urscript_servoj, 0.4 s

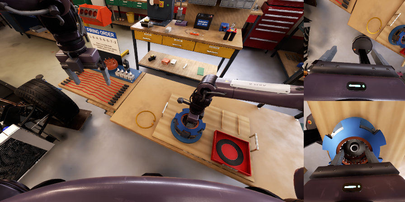R joints 93 46 -112 104 -70 -3 81, 452 -208 106, 0 0 -100, 92 -40 0, 67. L joints 153 39 -135 107 -79 43 143, 451 240 405, 0 0 -100, 0 -100 0, 110. Torso joints 869. Base. Camera 134 1 693, 62 2 -78, 3 -100 0
servoj([1.6175, 0.7962, -1.9621, 1.8157, -1.2158, -0.0589, 1.4115]) # right
rq_move(100) # right
servoj([2.6620, 0.6814, -2.3630, 1.8700, -1.3745, 0.7425, 2.4999]) # left
rq_move(0) # left
set_torso([0.869])
set_base([0.000, 0.000, 0.0000])

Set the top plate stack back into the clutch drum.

servoj([1.6171, 0.7937, -1.9598, 1.8167, -1.2178, -0.0596, 1.4142]) # right
rq_move(86) # right
servoj([2.6629, 0.6840, -2.3633, 1.8729, -1.3743, 0.7411, 2.5007]) # left
set_base([0.000, 0.000, -0.0002])
